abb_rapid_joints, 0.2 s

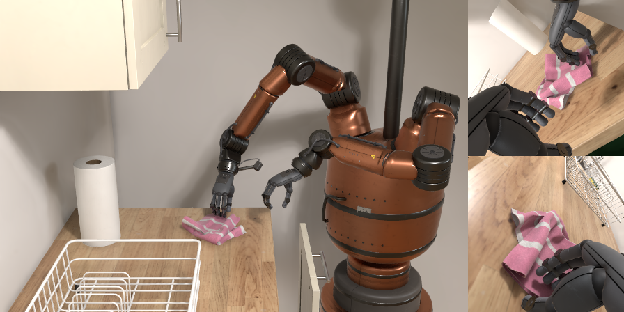R joints -22 66 -53 104 -64 -44 52, 539 -205 936, 1 2 -100, 92 40 1, 26, tips 13 20 105, 18 59 106, 4 59 105, -10 59 102. L joints 37 91 71 118 -139 67 57, 484 -48 993, 12 -7 -99, -84 52 -14, 34, tips 12 -16 105, 18 -62 105, 3 -62 105, -10 -63 102. Torso joints 238. Camera 1668 1024 1694, -65 -68 -33, -72 69 -1
T_ROB_R: MoveAbsJ [-22.2,66.2,-53.3,104.3,-63.5,-44.4,51.6], vmax, fine, tool0;
T_ROB_R: g_MoveTo 26.5;
T_ROB_R: Set_thumb [12.7,19.6,104.7];
T_ROB_R: Set_index [17.6,58.6,105.5];
T_ROB_R: Set_middle [3.5,58.8,105.1];
T_ROB_R: Set_ring [-10.2,59.0,102.0];
T_ROB_L: MoveAbsJ [36.7,91.4,71.2,117.7,-139.5,67.0,57.4], vmax, fine, tool0;
T_ROB_L: g_MoveTo 33.7;
T_ROB_L: Set_thumb [12.1,-16.1,104.8];
T_ROB_L: Set_index [18.0,-62.4,105.4];
T_ROB_L: Set_middle [3.1,-62.4,105.3];
T_ROB_L: Set_ring [-10.4,-62.9,102.2];
Set_torso [238.4];

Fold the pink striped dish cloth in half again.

T_ROB_R: MoveAbsJ [-21.6,68.4,-53.2,103.4,-61.7,-45.3,50.8], vmax, fine, tool0;
T_ROB_R: g_MoveTo 26.2;
T_ROB_R: Set_thumb [12.6,20.3,104.6];
T_ROB_R: Set_index [17.7,58.1,105.5];
T_ROB_R: Set_middle [3.6,58.8,105.1];
T_ROB_R: Set_ring [-10.3,59.8,102.1];
T_ROB_L: g_MoveTo 33.6;
T_ROB_L: Set_thumb [12.5,-16.8,104.8];
T_ROB_L: Set_index [18.1,-62.5,105.4];
T_ROB_L: Set_middle [3.0,-62.4,105.3];
T_ROB_L: Set_ring [-10.3,-62.8,102.2];
